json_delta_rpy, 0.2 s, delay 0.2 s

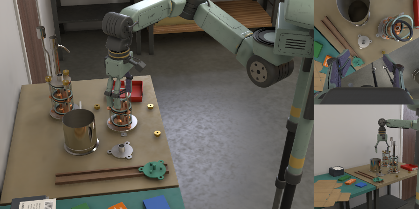R 672 146 219, 0 0 -100, -20 -98 0, 88. Base. Camera 267 1300 1026, 20 -80 -57, -97 -24 0

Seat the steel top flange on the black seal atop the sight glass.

{"arm": {"position": {"x": 13.5, "y": -35.4, "z": 0.9}, "rotation": {"roll": 0.0, "pitch": 0.0, "yaw": -3.9}}}
